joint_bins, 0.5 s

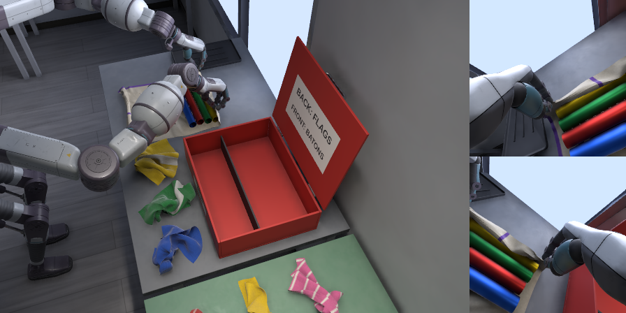R joints 99 30 -70 79 46 -66 42, 938 -88 101, 3 0 -100, 99 14 3, 0, tips 21 56 150, 31 67 153, 6 67 152. L joints 111 38 -91 81 54 -57 54, 937 190 88, 2 1 -100, -100 0 -2, 0, tips 21 -53 151, 29 -68 154, 6 -65 152. Torso joints 404. Base. Camera 635 -1239 1254, 20 59 -78, 95 -32 0

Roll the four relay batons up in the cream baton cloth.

128 132 129 137 127 123 132 0 128 128 128 128 128 128 128 128 128 129 132 129 137 127 124 131 0 128 128 128 128 128 128 128 128 128 128 128 128 128
